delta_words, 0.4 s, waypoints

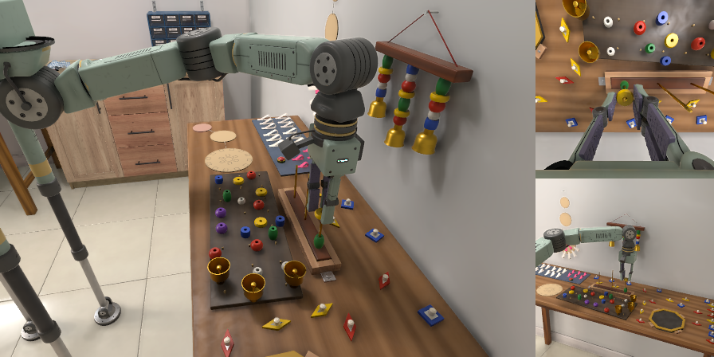R 105 352 448, 0 100 0, -21 0 98, 27. Base. Camera 468, 1 54 84, 100 -1 0

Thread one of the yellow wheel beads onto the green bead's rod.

R down 44 close 2 B500500500
